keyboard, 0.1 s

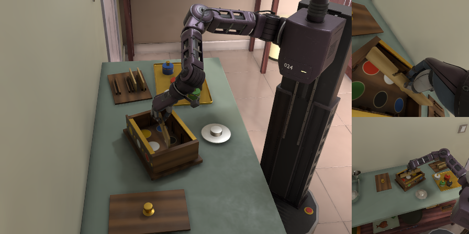R -44 781 969, -6 98 17, -98 -2 -22, 1, tips 12 32 104, 20 46 106, 6 46 105, -8 29 54, -18 33 44. Base. Camera 914, 0 62 78, 100 -1 0

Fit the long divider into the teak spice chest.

> d1 f3 q2 x1
